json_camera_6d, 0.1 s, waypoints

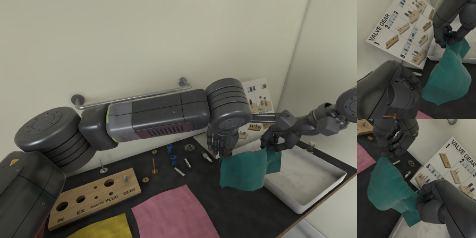R 284 102 473, 2 87 49, -58 -39 72, 0, tips 19 70 109, 20 77 125, 4 70 124, -13 72 122, -28 75 109. L 132 99 461, 3 87 49, -28 47 -84, 0, tips 17 -45 122, 21 -58 127, 4 -46 121, -12 -49 122, -28 -50 109. Base. Head 9 20. Camera 501, -2 -88 -48
{"right": {"position": [0.284, 0.102, 0.473], "rotation": [-0.814, 0.295, -0.501, -0.581, -0.387, 0.716], "gripper": 0.000, "thumb": [0.019, 0.070, 0.109], "index": [0.020, 0.077, 0.125], "middle": [0.004, 0.070, 0.124], "ring": [-0.013, 0.072, 0.122], "little": [-0.028, 0.075, 0.109]}, "left": {"position": [0.132, 0.099, 0.461], "rotation": [0.960, 0.114, -0.257, -0.280, 0.472, -0.836], "gripper": 0.000, "thumb": [0.017, -0.045, 0.122], "index": [0.021, -0.058, 0.127], "middle": [0.004, -0.046, 0.121], "ring": [-0.012, -0.049, 0.122], "little": [-0.028, -0.050, 0.109]}, "base": [0.000, 0.000, 0.000], "head": [0.148, 0.351]}

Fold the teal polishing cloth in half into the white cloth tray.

{"right": {"position": [0.293, 0.102, 0.466], "rotation": [-0.885, 0.259, -0.388, -0.466, -0.444, 0.766], "gripper": 0.000, "thumb": [0.020, 0.076, 0.106], "index": [0.020, 0.054, 0.119], "middle": [0.004, 0.063, 0.122], "ring": [-0.013, 0.073, 0.122], "little": [-0.028, 0.075, 0.109]}, "left": {"position": [0.143, 0.089, 0.471], "rotation": [0.914, 0.180, -0.364, -0.405, 0.478, -0.780], "gripper": 0.000, "thumb": [0.022, -0.081, 0.098], "index": [0.019, -0.030, 0.113], "middle": [0.005, -0.042, 0.119], "ring": [-0.012, -0.049, 0.122], "little": [-0.027, -0.051, 0.109]}, "base": [0.001, 0.000, 0.000], "head": [0.149, 0.352]}
